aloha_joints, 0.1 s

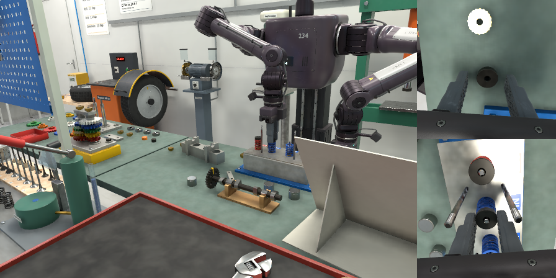R joints 109 6 -115 110 -62 10 103, 360 24 994, 0 0 -100, -100 1 0, 25. L joints 88 68 -125 129 -60 -23 56, 285 255 883, 0 0 -100, 100 0 0, 45. Torso joints 815. Base. Camera 1321 496 1360, -74 -59 -32, -61 79 -5
[1.535, 1.181, -2.181, 2.260, -1.053, -0.404, 0.971, 0.41, 1.896, 0.101, -2.003, 1.920, -1.089, 0.169, 1.798, 0.23, 0.815, 0.000, 0.000, 0.000]

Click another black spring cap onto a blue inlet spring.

[1.529, 1.180, -2.181, 2.250, -1.046, -0.403, 0.963, 0.41, 1.885, 0.096, -2.012, 1.910, -1.083, 0.161, 1.792, 0.00, 0.814, 0.000, 0.000, 0.000]
